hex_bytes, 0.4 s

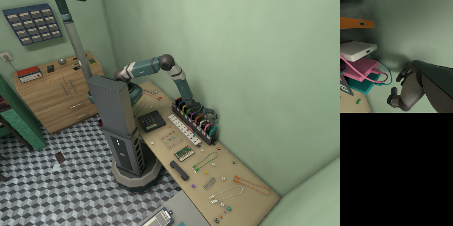R 346 1019 874, 47 61 -64, 81 -2 58, 9, tips 18 30 107, 18 64 108, 6 44 74. Base. Camera 1249, 1 73 69, 100 -1 0

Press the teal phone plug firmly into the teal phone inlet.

8C080395F85287B808E88800800800800800800800800800800800800
